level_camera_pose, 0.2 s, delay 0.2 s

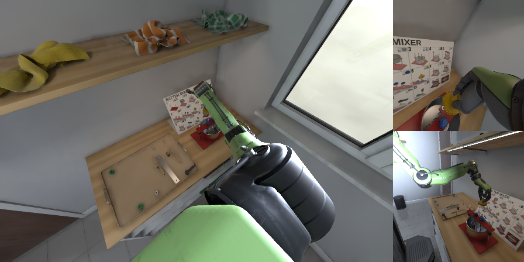R 69 575 633, 1 100 0, 50 -1 87, 9, tips 15 34 124, 23 58 125, 6 59 125, -10 42 56. Base. Head -41 53. Camera 850, 0 80 61, 100 0 0
R517644408501600500550499587009t500500500i500500500m500500500r500500500 B500500500 E500500

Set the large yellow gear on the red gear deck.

R521643410500600500557500582000t502519493i498490497m499491496r500499500
